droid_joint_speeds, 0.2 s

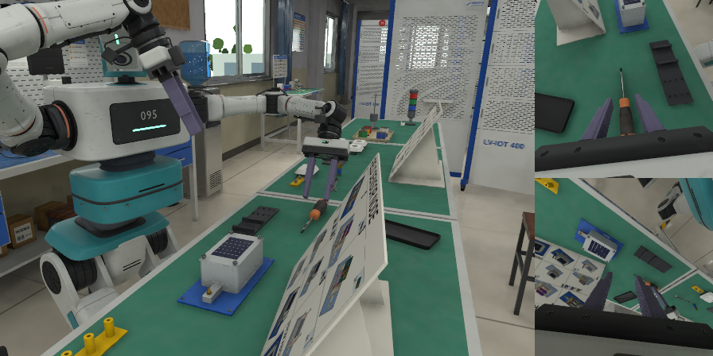R joints 124 34 -74 116 -67 89 -130, 353 -38 292, 33 28 -90, -65 76 0, 50. L joints 92 76 -92 98 -59 70 -61, 464 300 67, 14 -57 -81, -97 -23 0, 48. Torso joints 254. Base. Camera 959 -608 427, -57 77 -29, 81 59 1

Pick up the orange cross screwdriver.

[0.00, -0.01, 0.00, -0.01, 0.00, 0.00, 0.00, 0.61, -0.10, -0.05, -0.03, -0.02, -0.01, -0.10, -0.07, 0.62, 0.000, 0.000, 0.000, 0.00]
